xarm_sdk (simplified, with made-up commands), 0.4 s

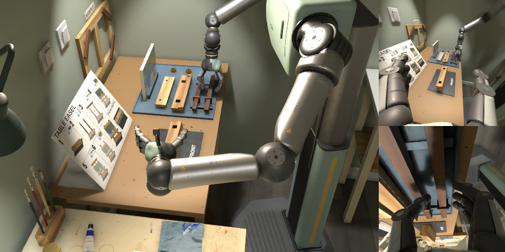R 276 -445 56, 8 30 -95, -96 27 0, 44, tips 0 -32 145, 23 30 147, 0 30 147, -23 30 147. L 535 187 356, -7 -99 -15, -100 7 -1, 126, tips 0 76 145, 23 -74 147, 0 -74 147, -23 -74 147. Base. Camera 540 1180 1249, -7 -75 -66, -99 12 -3
right.set_servo_cartesian([276.4, -444.9, 55.5, 179.8, 18.0, -105.8])
right.set_gripper_position(298)
right.move_thumb(0.0, -32.2, 145.2)
right.move_index(23.0, 29.7, 146.6)
right.move_middle(0.0, 29.7, 146.6)
right.move_ring(-23.0, 29.7, 146.6)
left.set_servo_cartesian([534.8, 186.6, 356.1, -177.6, -81.4, -96.3])
left.set_gripper_position(850)
left.move_thumb(0.0, 75.7, 144.9)
left.move_index(23.0, -74.1, 146.5)
left.move_middle(0.0, -74.1, 146.5)
left.move_ring(-23.0, -74.1, 146.5)
base.move(0.0, 0.0, 0.0)

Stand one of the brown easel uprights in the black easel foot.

right.set_servo_cartesian([277.9, -440.0, 37.2, 179.9, 17.9, -105.9])
right.set_gripper_position(193)
right.move_thumb(0.0, -23.5, 145.3)
right.move_index(23.0, 21.8, 146.6)
right.move_middle(0.0, 21.8, 146.6)
right.move_ring(-23.0, 21.8, 146.6)
base.move(0.0, -0.1, 0.0)
